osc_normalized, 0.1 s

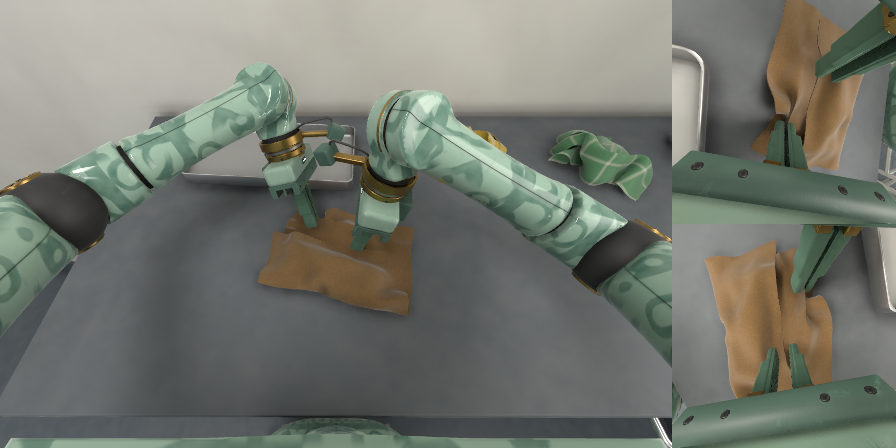R 420 -37 902, -5 21 -98, 99 -13 -7, 16. L 473 44 880, -41 -28 -87, -91 18 37, 2. Base. Head 0 55. Camera 156 0 1317, 57 0 -82, 0 -100 0

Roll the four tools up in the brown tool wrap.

[0.018, 0.046, 0.006, 0.020, -0.040, -0.040, 0.82, -0.001, 0.005, 0.000, -0.058, 0.002, 0.005, 0.94, 0.000, 0.000, 0.000, 0.000, 0.000]
